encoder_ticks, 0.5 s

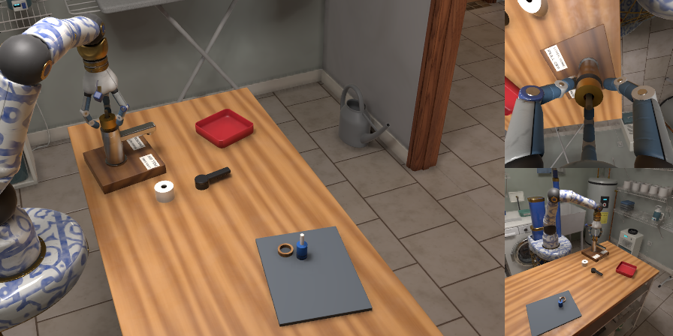R joints 16 24 73 104 -24 71 -74, 363 266 1008, 0 -1 -100, -74 67 0, 51, tips 0 -34 147, 29 17 146, -29 17 147. Torso joints 474. Base. Camera 238 -1134 1847, 28 75 -60, 93 -38 -3
2235,2321,2878,3232,1770,2855,1205,51,0,-34,147,29,17,146,-29,17,147,474,0,0,2048

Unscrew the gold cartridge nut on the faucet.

2133,2234,2706,3236,1876,2817,1843,51,0,-34,147,29,17,146,-29,17,147,473,0,0,2048
